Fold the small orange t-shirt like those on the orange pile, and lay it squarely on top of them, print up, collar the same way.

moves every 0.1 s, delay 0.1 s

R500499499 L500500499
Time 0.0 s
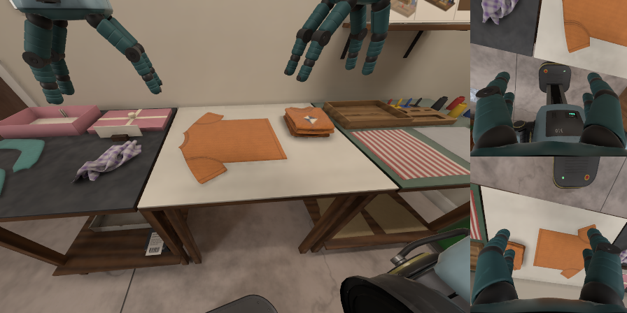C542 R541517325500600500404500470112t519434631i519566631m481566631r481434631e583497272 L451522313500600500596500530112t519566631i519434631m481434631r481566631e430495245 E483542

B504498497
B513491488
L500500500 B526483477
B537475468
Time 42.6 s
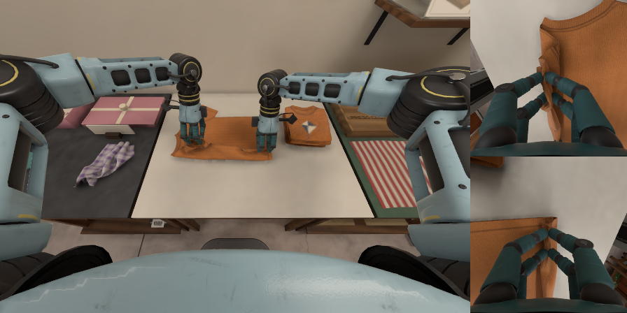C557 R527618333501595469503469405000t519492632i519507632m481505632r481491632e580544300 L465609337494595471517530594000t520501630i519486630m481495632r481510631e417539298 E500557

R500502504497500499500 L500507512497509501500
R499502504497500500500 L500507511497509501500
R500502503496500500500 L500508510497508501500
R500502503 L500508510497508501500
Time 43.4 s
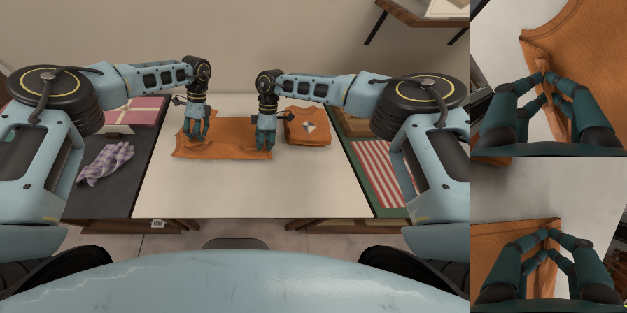C557 R527619336501592462503462408000t519492632i519507632m481505632r481491632e575547301 L465615344487593465533538587000t520501630i519486630m481495632r481510631e429545302 E500557

R500502503 L500509505498506501500
R500503502498500500500 L500510504498506501500
R500503502498499500500 L500509504498505501500
R500503501 L500508503499505501500
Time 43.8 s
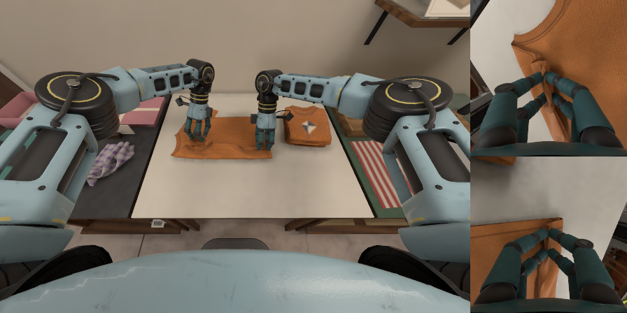C557 R527620337501591459503459409000t519492632i519507632m481505632r481491632e573549302 L464618346483591463538541583000t520501630i519486630m481495632r481510631e434549303 E500557

R500502501499500499500 L500508502499504501500
L500505501
R500500499499500500500
L500500499500501500500
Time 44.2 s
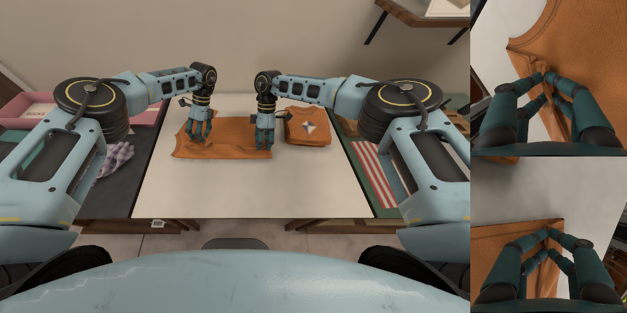C557 R527621337502591458503458409000t519492632i519507632m481505632r481491632e571550302 L465620347481591463540542581000t520501630i519486630m481495632r481510631e437550303 E500557

hold
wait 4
L499500498
hold
hold
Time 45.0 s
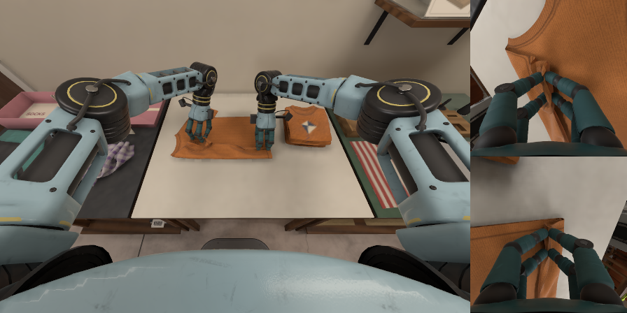C557 R527621337501590457504457410000t519492632i519507632m481505632r481491631e571550302 L464620347481591463541542581000t520501630i519486630m481495632r481510631e437551303 E500557

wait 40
L499497498501499500500
L499496497501498499500
L499494496502497499500
L499493495502497499500
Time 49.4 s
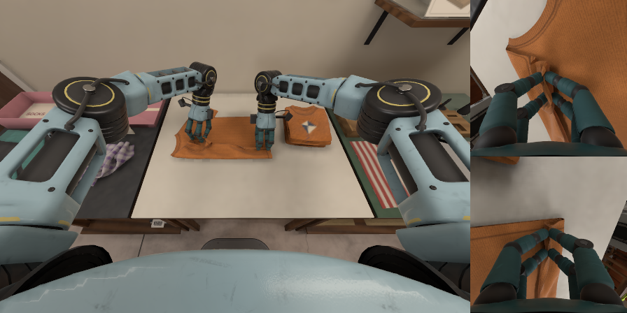C557 R527621337501590457504457410000t519492631i519507632m481505632r481491632e571550302 L464620347482591463540541582000t520501630i519486630m481495632r481510631e435550303 E500557

L498492494503496499500
L498492494503496499500
L498493493503495498500
L498494493503495498500
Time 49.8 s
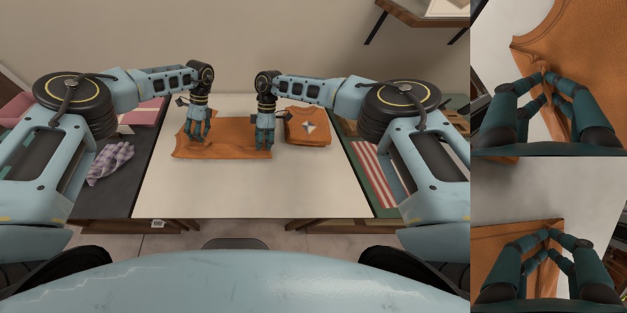C557 R527621337501590457504457410000t519492631i519507632m481505632r481491632e571550302 L464617346484593466537538585000t520501630i519486630m481495632r481510631e430547302 E500557

L497495492503494498500
L497497491503494499500
L497498490503493499500
L498499489503493499500
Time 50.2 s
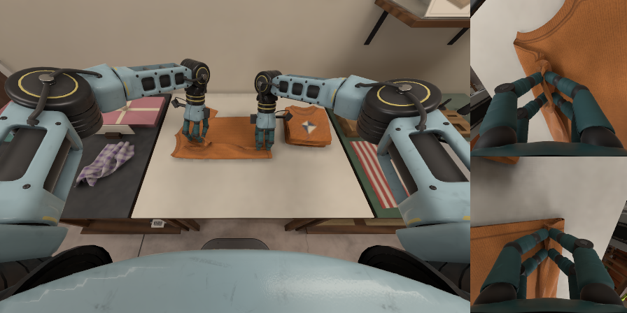C557 R527621337501590457503457410000t519492631i519507632m481505632r481491632e571550302 L463616343488594468532534589000t520501630i519486630m481495632r481510631e424545301 E500557

L498499489502493499500
L498499490501493499500
L499500493
L499502496499496500500
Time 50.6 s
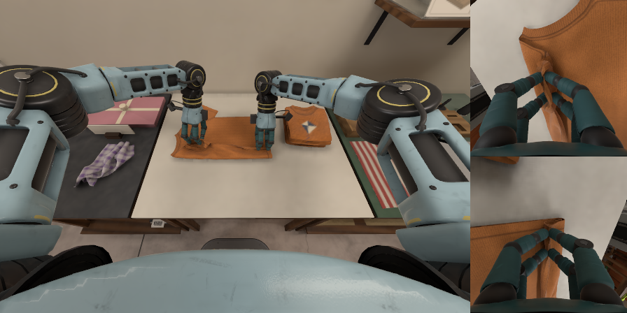C557 R527621337501590457503457410000t519492631i519507632m481505632r481491631e571550302 L463616340492595470525531592000t520501630i519486630m481495632r481510631e420543300 E500557

L500504498497498501500
L500507499496499501500
L501508499496500501500
L500508499496500501500
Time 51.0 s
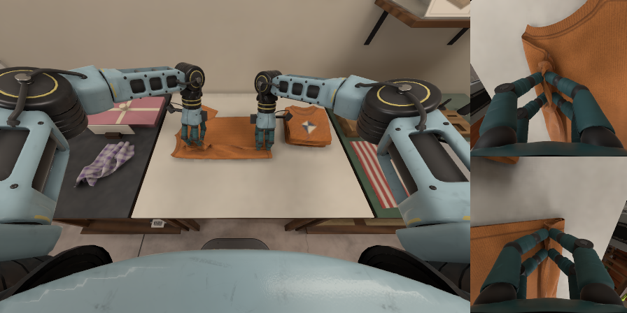C557 R527621337501590457503457410000t519492631i519507632m481505632r481491632e571550302 L463618340492594466522535591000t520501630i519485630m481495632r481510631e421545300 E500557

L500505499
hold
hold
hold
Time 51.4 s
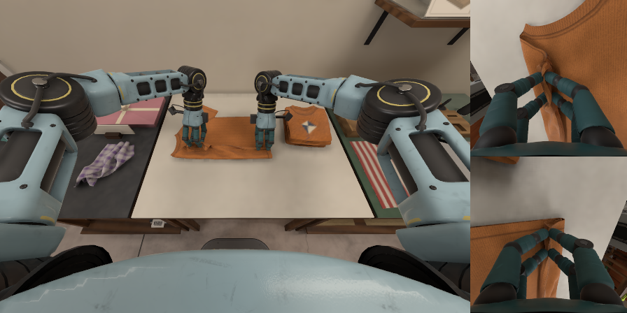C557 R527621337501590457504457410000t519492631i519507632m481505632r481491632e571550302 L463620340491593464522537590000t520501630i519485631m481495632r481510631e423547301 E500557

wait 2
L500496498502499500500
L500493496503497499500
L500489495505496499500
L501487494506495499500
